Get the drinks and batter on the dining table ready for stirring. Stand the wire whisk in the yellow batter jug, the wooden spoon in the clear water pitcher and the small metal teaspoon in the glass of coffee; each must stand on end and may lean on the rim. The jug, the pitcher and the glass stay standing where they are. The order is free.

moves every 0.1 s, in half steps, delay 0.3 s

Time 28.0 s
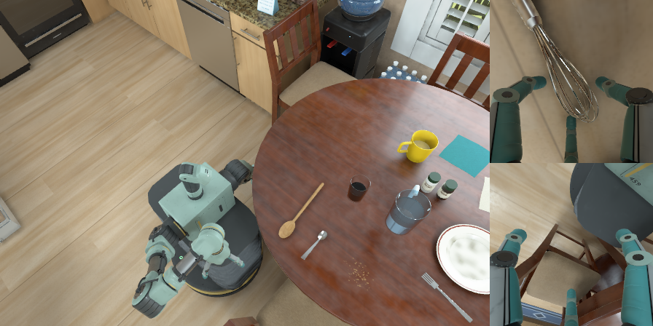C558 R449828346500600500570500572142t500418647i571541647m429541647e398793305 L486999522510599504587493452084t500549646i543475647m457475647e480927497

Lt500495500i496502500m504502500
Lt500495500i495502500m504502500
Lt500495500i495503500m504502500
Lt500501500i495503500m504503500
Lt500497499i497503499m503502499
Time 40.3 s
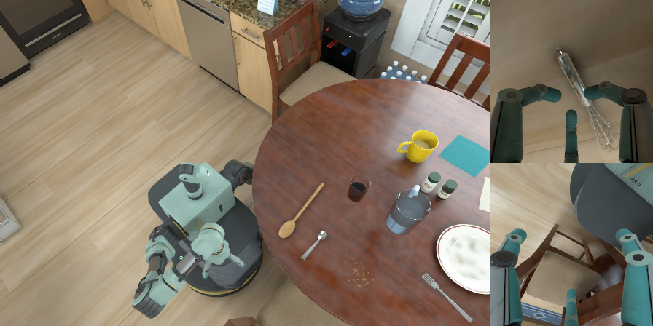C558 R449828346500600500570500572142t500418647i571541647m429541647e398793305 L499999488500600500443500418041t500530633i524486632m476486632e511919483

L498522495500504500500m498499500
L498530495498506499500
L498536495
L498536499
L499532497
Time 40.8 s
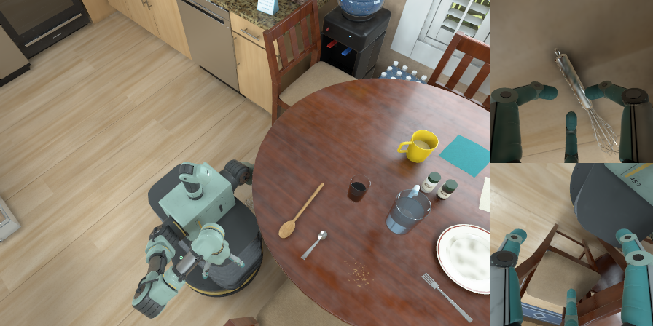C558 R449828346500600500570500572142t500418647i571541647m429541647e398793305 L499999487500600500442500419046t500530633i527484633m473485633e508921482

L500526500
L499520502
L499514504
hold
hold
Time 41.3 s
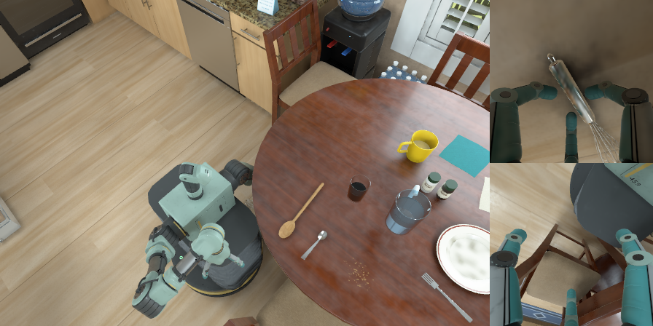C558 R449828346500600500570500572142t500418647i571541647m429541647e398793304 L498999486500600499441499420046t500530633i527484632m473485633e498927482

hold
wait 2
Lt500493500i496502500m504502500
hold
Li496502500m504502500
Lt500496499i496503500m504503500
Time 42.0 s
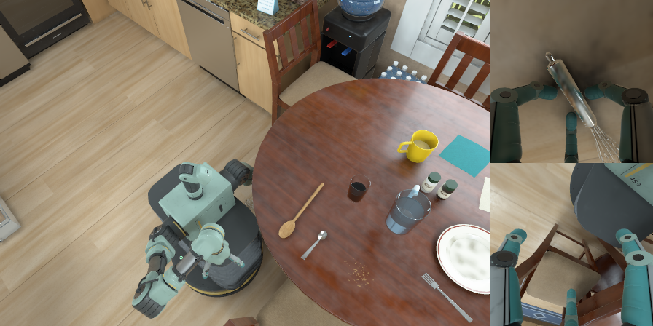C558 R449828346500600500570500572142t500418647i571541647m429541647e398793305 L498999487500600499441500420046t500530633i527484632m473485633e494929483

Lt500497500i496503500m504503500
Lt500497500i496503500m504502500
Lt500503500i496502500m505503500
Li498501500
Li501500500m505503499
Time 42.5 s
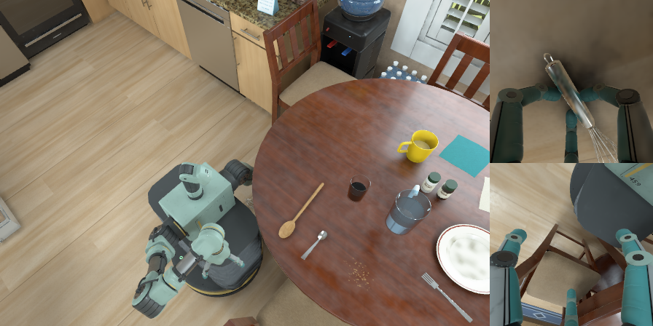C558 R449828346500600500570500572142t500418647i571541647m429541647e398793305 L498999487500600499441500419031t500522633i521488633m479488633e494929483

Lm505503500
hold
Lm504503500
Lm505503500
Lm505503499
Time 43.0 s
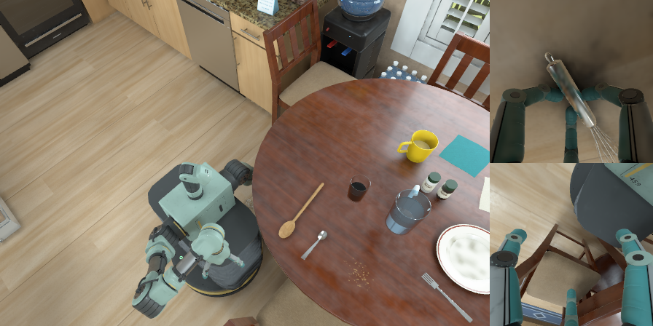C558 R449828346500600500570500572142t500418647i571541647m429541647e398793305 L498999487500600499441500420028t500526633i520489633m485491633e494929483

Lm505504499
Lm505504499
Lm505504499
Lm505504499
Lt500494498i496502498m504504496
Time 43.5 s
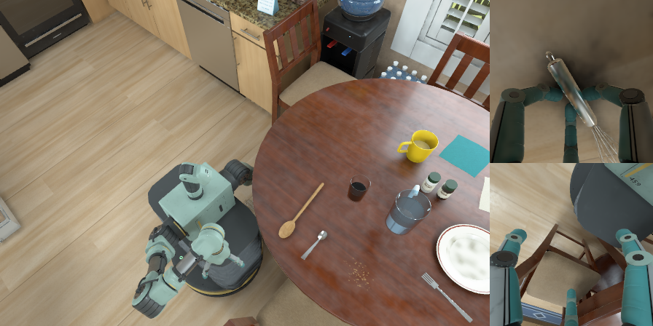C558 R449828346500600500570500572142t500418647i571541647m429541647e398793305 L498999487500600499441500420026t500527633i520489633m490493634e494929483

Lt500487494i488507492m511508489
Lt500482490i481510486m518512481
Lt500482489i482510487m518514480
Lt500481489m515515484
Li486508490m513515486
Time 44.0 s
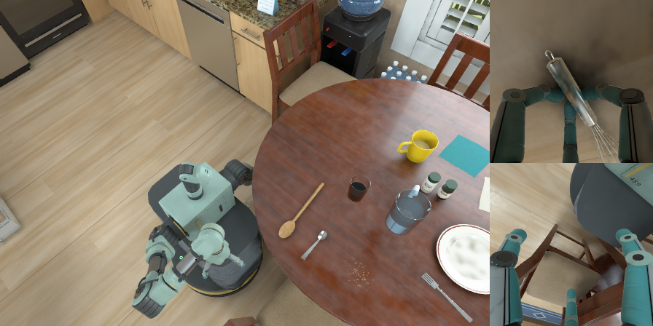C558 R449828346500600500570500572142t500418647i571541647m429541647e398793305 L498999487500600499441500419016t500524632i514492629m496493632e494929483

hold
Lm513516486
hold
hold
L499494504
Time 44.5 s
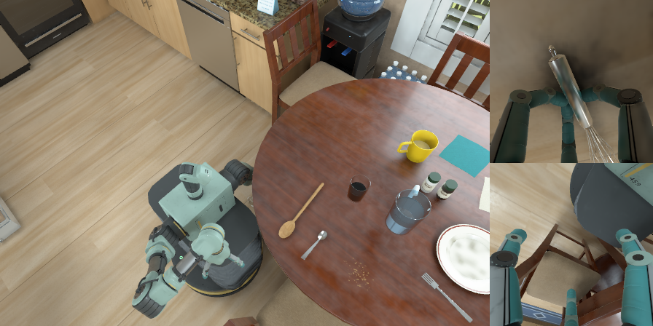C558 R449828346500600500570500572142t500418647i571541647m429541647e398793305 L498999487500600499441500419013t500523633i511493629m499493630e494929483

L494490510
L486484520
L478478530
L468468545501502498500t500481487i486508488m512517485
L458456561
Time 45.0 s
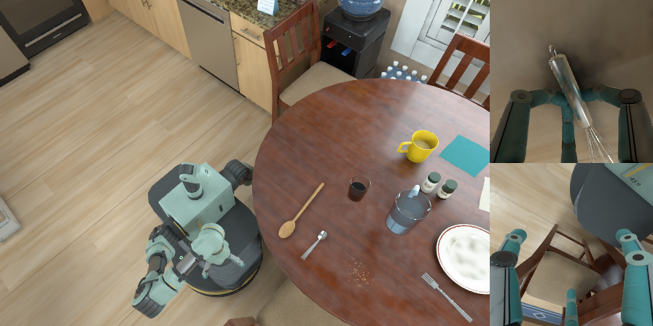C558 R449828346500600500570500572142t500418647i571541647m429541647e398793305 L498999488500600499441500420013t500523633i512493629m499493630e496928484

L444446575500504496500
L435438586498504493500
L429432591498508489500m511518486
L429430591497508486500
L426428587495510485500
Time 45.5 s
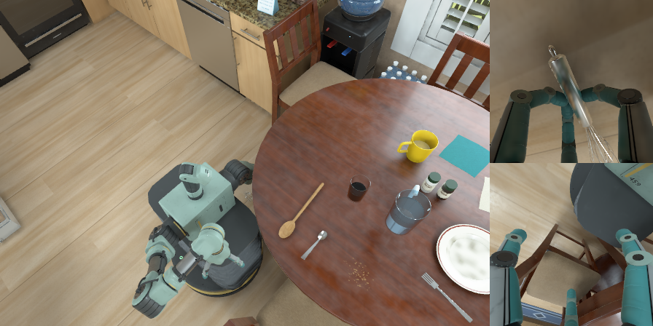C558 R449828346500600500570500572142t500418647i571541647m429541647e398793305 L490999498502600499439501420013t500523633i511493629m499493630e500921493

L424426587494512483500
L423424584494514481500
L422422581493516478500
L419418576494516476500
L417416571494518472500m510519487
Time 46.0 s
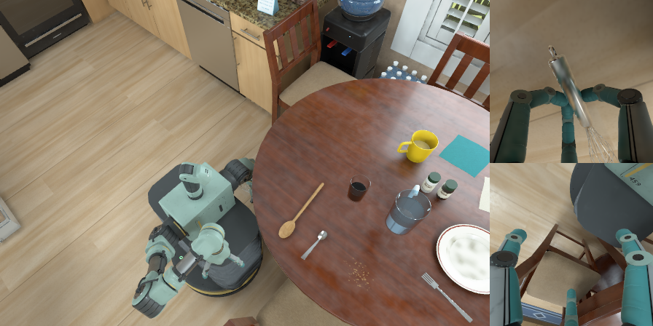C558 R449828346500600500570500572142t500418647i571541647m429541647e398793304 L475999517512599496435505425013t500523633i511493629m499493630e494913509

L414412563492522469500e416480551
L411410558490524464500e401484546
L413408555490526464500
L413410555490526464500
L421418551491522469500
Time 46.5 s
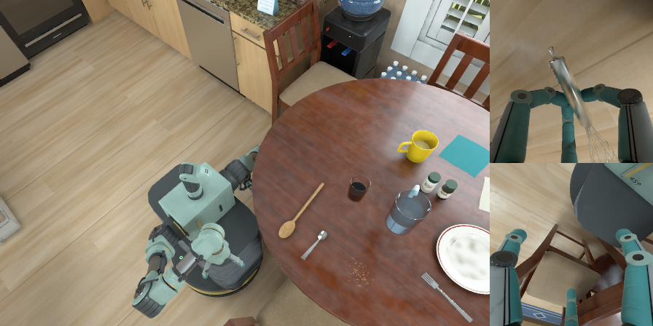C558 R449828346500600500570500572142t500418647i571541647m429541647e398793304 L459999531529595490427515433013t500523633i511493629m499493630e479908521

L430428548493518474500
L445442543496512481500
L457454535t500481486m509519488
L469468525
L480478518499500497500
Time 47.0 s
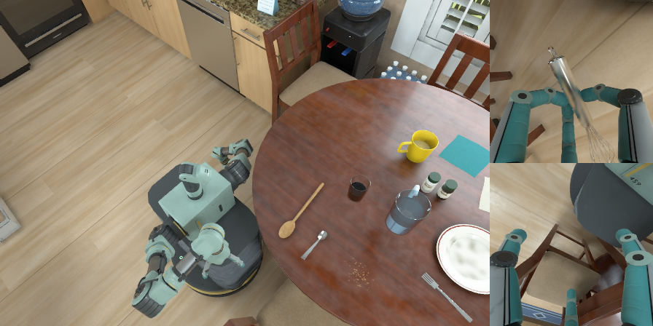C558 R449828346500600500570500572142t500418647i571541647m429541647e398793304 L443999542546586478422527444013t500523633i511493629m499493630e457904526

L489488511
hold
hold
hold
Lm508520489
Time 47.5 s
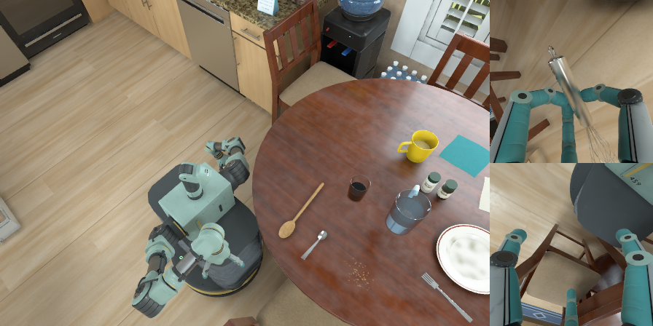C558 R449828346500600500570500572142t500418647i571541647m429541647e398793304 L438998546549584477422530445013t500522633i511493629m499493630e451902527

R498494499 L500494500
R498488499e500490500 L500488500e500490500
R498480499e500482500 L500480500e500482500
R497470501e501472498 L498470499e499472497
R497462501e501464498 L498462499e499464497
R498452499e500454500 L500452500e500454500
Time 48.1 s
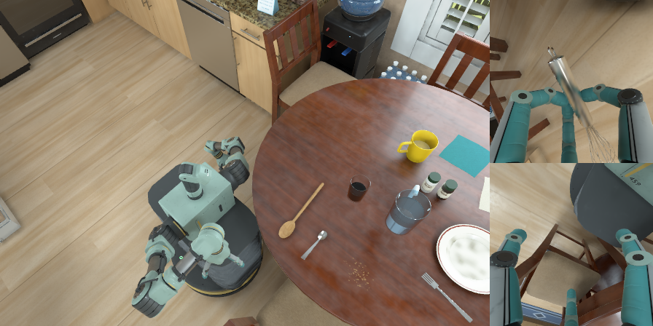C558 R449827346500600500570500572142t500418647i571541647m429541647e398792305 L438997546549584477422530445013t500523633i511493630m499493631e452901527

R498444499e499446502 L500444500e504446501
R498436499e499440504 L500434500e507440505
R498434499e499438504 L500432500t500481485m507520489e507436505
R498434499e499438504 L498434499e505438504
R498440499e499442502 L500440500e501442503
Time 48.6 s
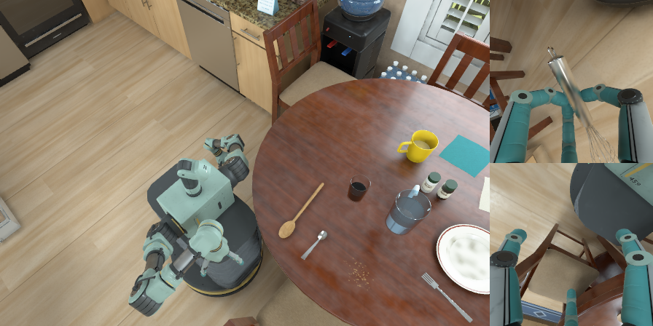C558 R449819346500600500570500572142t500418647i571541647m429541647e398782305 L438988546549584477422530445013t500523633i511493630m499493631e452892528

R498442499e500444500 L498442499e500444500
R497444501e500444500 L500442500e500444500
R498442499e500444500 L500440500e500442500
R498440499e500442500 L500440500m506520490e500442500
R498438499e500442500 L500438500e502442501
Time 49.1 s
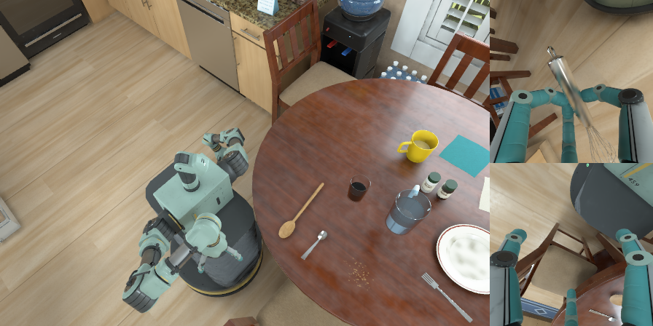C558 R449806346500600500570500572142t500418647i571541647m429541647e398770305 L438975546549584477422530445013t500523632i511494630m499493631e453880528

R498440499e500444500 L498440499e500442500
R497444501e501446498 L500444500e498444499
R498444499e500444500 L500442500e500444500
R498444499e500444500 L499442502e498444499
R498440499e499442502 L497440501e502442501
